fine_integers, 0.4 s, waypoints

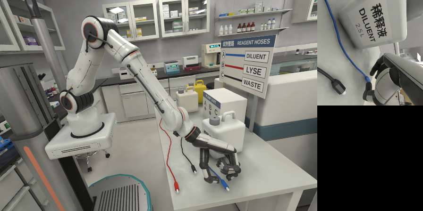R 615 -396 17, -1 -58 -81, 100 0 -1, 13, tips 24 42 155, 24 91 157, 9 62 105, -14 57 94, -30 56 84. Base. Camera 370 -725 495, 11 92 -38, 98 -17 -11
61506,-39567,1724,18691,18726,-6076,1325,2410,4194,15501,2441,9105,15688,905,6194,10536,-1389,5720,9387,-2981,5556,8427,0,0,0

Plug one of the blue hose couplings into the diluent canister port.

61315,-39193,878,18682,18727,-6069,1327,2370,4218,15461,2419,9104,15689,897,6233,10574,-1400,5750,9407,-2950,5534,8477,8,-5,0
